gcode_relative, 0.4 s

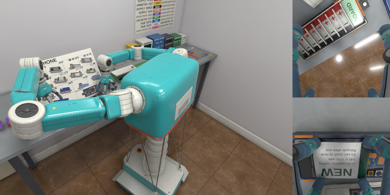R 390 47 45, -4 5 -100, 84 54 -1, 80, tips 0 -46 123, 48 0 123, 0 48 123, -47 0 123. L 423 412 155, 0 0 -100, 0 -100 0, 126, tips 0 73 123, 73 0 123, 0 -73 123, -73 0 123. Base. Camera -316 674 729, 42 -66 -62, -82 -57 6

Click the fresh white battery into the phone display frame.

T1 G91 G1 X0.6 Y-1.2 Z-6.1 A0.0 B0.0 C0.0 S65.8
